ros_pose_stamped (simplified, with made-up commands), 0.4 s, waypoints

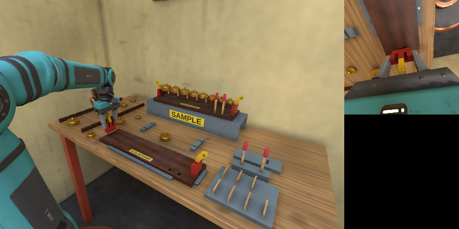R 305 364 78, 0 -1 -100, -91 -41 1, 55. Base. Camera 147 -459 479, 48 78 -41, 85 -52 1
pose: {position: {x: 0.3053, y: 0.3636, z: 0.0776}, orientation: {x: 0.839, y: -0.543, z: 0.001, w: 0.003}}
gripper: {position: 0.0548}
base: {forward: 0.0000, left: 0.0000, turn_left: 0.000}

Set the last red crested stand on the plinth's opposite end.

pose: {position: {x: 0.3048, y: 0.3645, z: 0.0728}, orientation: {x: 0.839, y: -0.544, z: 0.000, w: 0.003}}
gripper: {position: 0.0452}
